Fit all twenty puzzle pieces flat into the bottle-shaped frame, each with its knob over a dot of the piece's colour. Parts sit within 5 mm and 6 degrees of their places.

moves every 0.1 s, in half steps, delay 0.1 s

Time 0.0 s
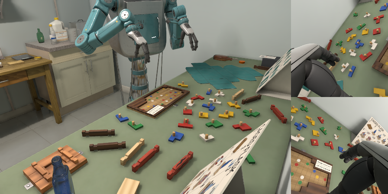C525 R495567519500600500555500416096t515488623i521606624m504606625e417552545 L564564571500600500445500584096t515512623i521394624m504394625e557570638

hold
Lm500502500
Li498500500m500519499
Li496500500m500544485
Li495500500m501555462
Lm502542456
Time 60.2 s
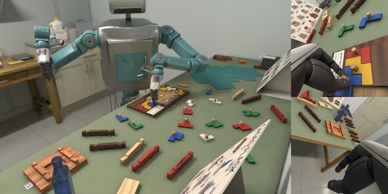C525 R382580492500600500522500402012t515528625i515565626m507543574e351586556 L511620498500600499507501600001t516464625i516441626m507456569e581586550

Lt500501500i500499500
Lt500501500i500499500
Lt500502500i500498500
Lt500503500i500497500
Lt500506500i500494500m500500501
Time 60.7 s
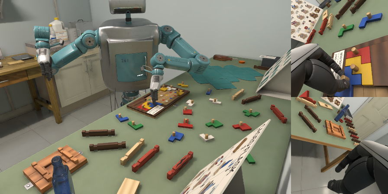C525 R382580492500600500521500402012t515528625i515565626m507543574e351586556 L511620498500600499507501600004t516466625i516439626m507456569e581586550

Lt500506500m500500502
Li499497500m500501504
hold
Lt500501499m499500502
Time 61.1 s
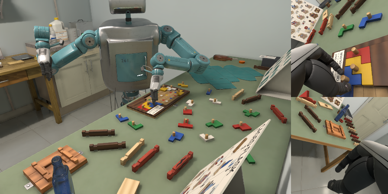C525 R382580492500600500521500402012t515528625i515565626m507543574e351586556 L511620498500600499507501600012t515472625i516434626m507457571e581586550

Lm499500502
L500496500
L500476500
L497458496500502500500e499474481
L486462476500506500500
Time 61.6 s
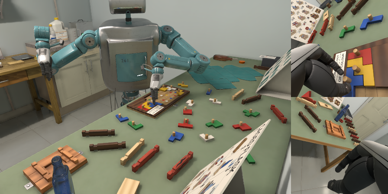C525 R382580492500600500522500402012t515528625i515565626m507543574e351586556 L511617498500600499507501600012t515473624i515434626m506457574e580586549

L472476451500510500500
L463488431500514500500
L457492421500518500500
L454496418500518500500
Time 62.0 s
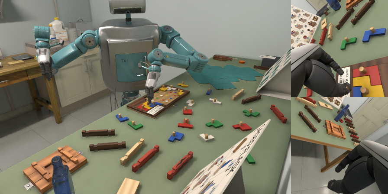C525 R382580492500600500521500402012t515528625i515565626m507543574e351586556 L505612487500600499515501599012t515473624i515434626m506457574e576581542

L454498418500518500500
L455502416500518500500
L455504416500518500500
L456508419499516502500
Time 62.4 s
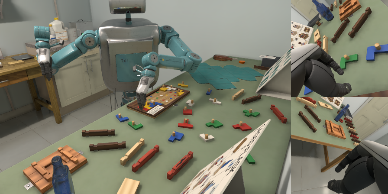C525 R382580492500600500521500402012t515528625i515565626m507543574e351586556 L495612469500600501528499596012t515473624i515434626m506457574e564578533

L457512424497516501500
L466516438497514501500
L477518455498510499500
L488514477
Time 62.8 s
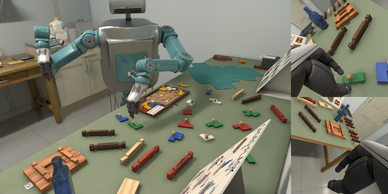C525 R382580492500600500521500402012t515528625i515565626m507543574e351586556 L487615455500600501538500592012t515473624i515434626m506457574e551575527

L495506493
hold
hold
L499514497t500496500i501507499
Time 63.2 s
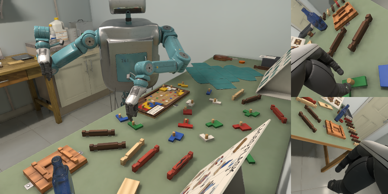C525 R382580492500600500522500402012t515528625i515565626m507543574e351586556 L486616453500600500539500592012t515473624i515434626m506457574e547575526

L498528495e496506503
L497532496i500506500e496506503
L498524499t500497500i500504500
L499514502t500497500i500504500
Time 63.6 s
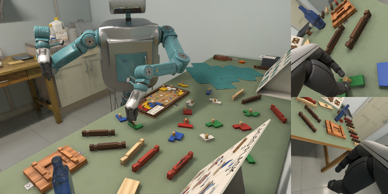C525 R382580492500600500521500402012t515528625i515565626m507543574e351586556 L486621452500600500539500592005t516469624i516440625m506457574e546576526

L500506500t500497500i501505500
Lt499496500i500503500
Lt500498500i500503499
Lt500497499m500500498
Lt500495499i501505499m501500497
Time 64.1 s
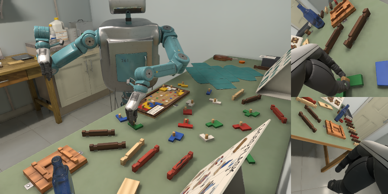C525 R382580492500600500522500402012t515528625i515565626m507543574e351586556 L486622452500600500539500592002t515467625i516443626m506457574e546577527

L500496500i501505499
L500472500m500500497
L503446504
L517446523500498500500
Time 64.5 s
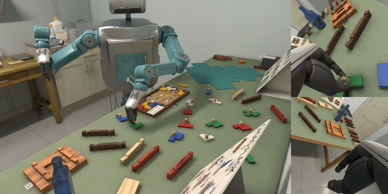C525 R382581492500600500521500402012t515528625i515565626m507543574e351586556 L486618452500600500539500592002t515467625i516443626m506457570e546576526

L533460548500494500500
L548474566500490500500m500500499
L555480578502490501500
L558488585502490501500
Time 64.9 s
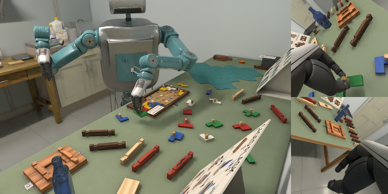C525 R382580492500600500522500402012t515528625i515565626m507543574e351586556 L494610463500600499535501594002t515467625i516443626m506457569e557575529

L560494586502488501500e578508545
L560500586503488499500e574504548
L560502586503490499500
L560502586501490498500
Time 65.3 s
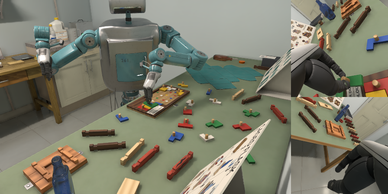C525 R382580492500600500522500402012t515528625i515565626m507543574e351586556 L506609481500600499527501596002t515467625i516443626m506457569e574577538

L559504583501488498500
L553506577502490501500
L546506566502492501500
L533508548503494499500t501495498
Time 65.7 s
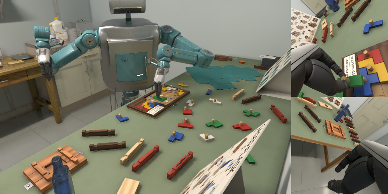C525 R382580492500600500522500402012t515528625i515565626m507543574e351586556 L518609498500600499520501598002t515467625i516443626m506457569e587578551

L520510529503496499500
L510518515
L504528505
L500530500
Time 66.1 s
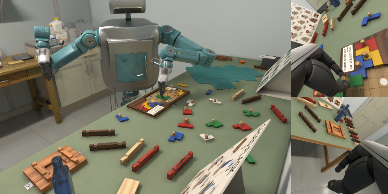C525 R382580492500600500522500402012t515528625i515565626m507543574e351586556 L522612504500600500518500598001t515466624i516443626m506457569e592579558

L500526500
L500516500
hold
hold
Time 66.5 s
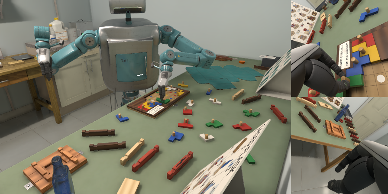C525 R382580492500600500522500402012t515528625i515565626m507543574e351586556 L522617503500600500517500598001t515466624i516443626m506457569e592581560

hold
L500502500
L500506500497498501500
L500510500495498502500
L501512498t502496499
L502510496
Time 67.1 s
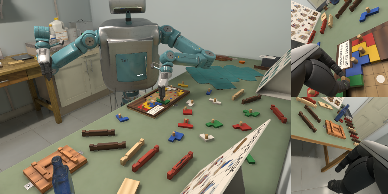C525 R382580492500600500522500402012t515528625i515565626m507543574e351586556 L522618503499600498517502599001t515466624i516443626m506457569e592582561

L502508496
hold
L500502500
hold
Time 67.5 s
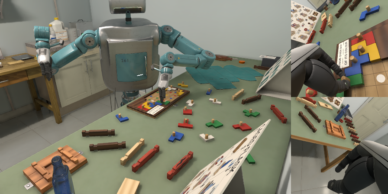C525 R382580492500600500522500402012t515528625i515565626m507543574e351586556 L522620503499600498517502599002t517467624i516443626m506457569e592583561

hold
hold
Lt500498500i500503499
Lt500499500i500501500
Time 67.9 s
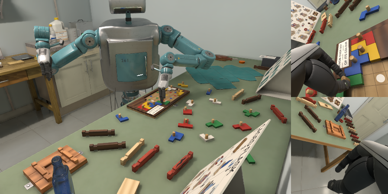C525 R382580492500600500521500402012t515528625i515565626m507543574e351586556 L522620503499600498517502599002t517467624i516443626m506457569e592583561

Lt500501500i500499500
Lt500501500i500498500
Lt500502500i500497500
Lt500503500
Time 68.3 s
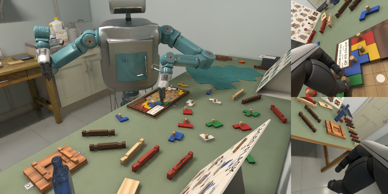C525 R382580492500600500521500402012t515528625i515565626m507543574e351586556 L522620503499600498517502599004t516468624i516442626m506457569e592583561

Lt500506500i499491500m500500502
Lt499504500i499493500
Lt499501500i499495499m500500502
Lm500500502
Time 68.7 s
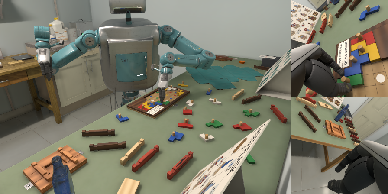C525 R382580492500600500521500402012t515528625i515565626m507543574e351586556 L522620503499600498517502599012t516473625i515435626m506457571e592583561

Lm500500502
Lm500500502
L500490500m500500502
L500468500e504480489
L512456491500496500500
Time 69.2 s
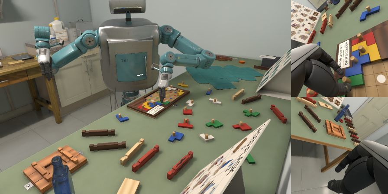C525 R382580492500600500522500402012t515528625i515565626m507543574e351586556 L522618503499600498517502599012t515472625i515434625m506457573e592583561

L541466472500486500500
L570482456500478500500
L587492445500472500500
L596496439500470500500
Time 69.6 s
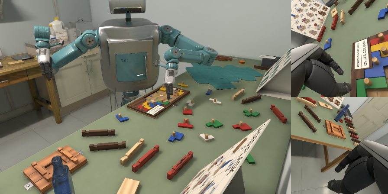C525 R382580492500600500522500402012t515528625i515565626m507543574e351586556 L532612496500600498505502600012t515472625i515434625m506457574e594577561

L597498437500470500500
L598498438500468500500
L598500438500468500500
L597500437501468498500e500486488
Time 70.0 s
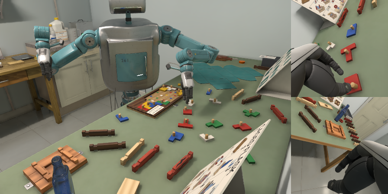C525 R382580492500600500521500402012t515528625i515565626m507543574e351586556 L553612483499600498482501598012t515472625i515434625m506457574e597575563

L597500437501468498500
L597498437500470500500
L597500437500470500500
L597502437498468499500
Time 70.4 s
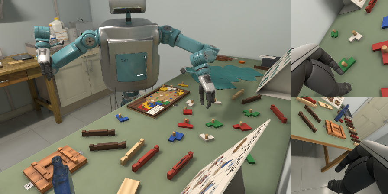C525 R382580492500600500521500402012t515528625i515565626m507543574e351586556 L577612468499600500458500591012t515472625i515434625m506457574e595572558

L597502437499468497500
L596504439501470498500
L594508438500470500500
L581514444498474499500
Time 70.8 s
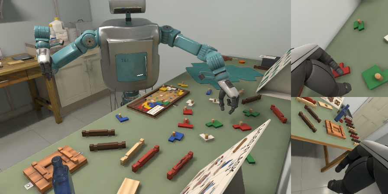C525 R382580492500600500521500402012t515528625i515565626m507543574e351586556 L595612456499600501441499580012t515472625i515434625m506457574e590571550

L563518457499480497500
L541518472499486497500
L518510487
hold
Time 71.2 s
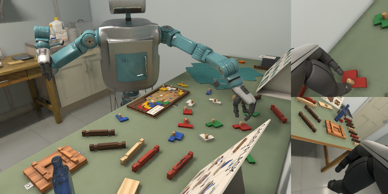C525 R382580492500600500521500402012t515528625i515565626m507543574e351586556 L607616449499600501430499572012t515472625i515434625m506457574e580567539

hold
hold
L498516499t500495500i500504500
L498530499
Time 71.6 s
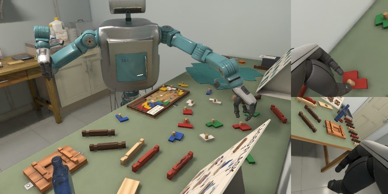C525 R382580492500600500522500402012t515528625i515565626m507543574e351586556 L607616448500600500430500572012t515472625i515434625m506457574e579567539

L498532499t500495500i500504500
L500524500t500495500i501505500
L500514500t500495500
Lt500495500i501505500
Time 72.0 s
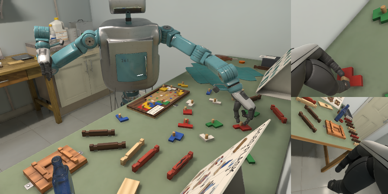C525 R382580492500600500521500402012t515528625i515565626m507543574e351586556 L607622448500600500430500572003t516466625i516440625m506457574e578569538

Lt500499500i500501500
Lt500496499i500504499m500500499
Lt500496498m500500497
Lt500494498i500506498
L500496500m500500497
L500472500i501505499m500500497
L498446504500502500500
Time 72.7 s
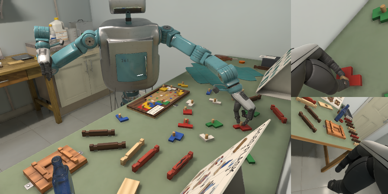C525 R382580492500600500521500402012t515528625i515565626m507543574e351586556 L607622448500600500430500572000t515464624i516441625m506456571e577570538

L483444523500518500500e550488541
L465458547500536500500
L450474570500552500500
L439482581502562501500
